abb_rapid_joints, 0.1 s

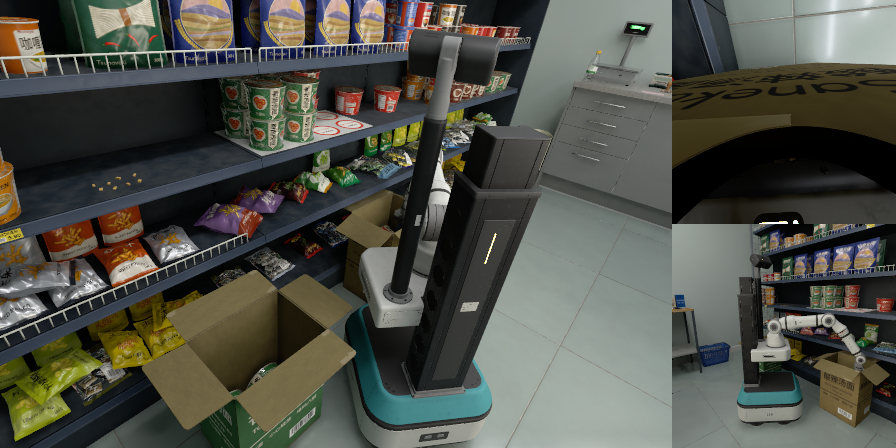R joints 15 77 68 9 38 29, 675 -143 298, -2 10 -99, -78 -62 -5, 23. Torso joints 176. Base. Camera -870 520 1330, 84 -17 -52, -16 -98 8
MoveAbsJ [15.0,76.8,68.1,8.8,38.2,29.4], vmax, fine, tool0;
g_MoveTo 22.7;
Set_torso [176.1];
Set_base [0.0,0.0,0.0];

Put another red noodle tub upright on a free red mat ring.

MoveAbsJ [15.0,77.9,67.4,8.9,37.7,29.3], vmax, fine, tool0;
g_MoveTo 22.5;
Set_base [0.1,0.1,0.0];
